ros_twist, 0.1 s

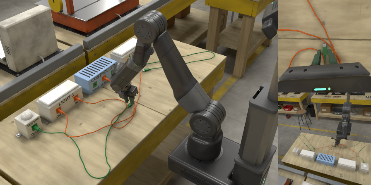R 528 -69 891, 3 -26 -97, -99 -11 0, 23. Base. Camera -352 974 1987, 49 -63 -61, -80 -60 -2

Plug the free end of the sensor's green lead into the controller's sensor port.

twist: {linear: {x: 0.002, y: -0.005, z: -0.045}, angular: {x: 0.00, y: 0.00, z: 0.00}}
gripper: {position: 0.023}
cmd_vel: {linear: {x: 0.000, y: 0.000}, angular: {z: 0.00}}
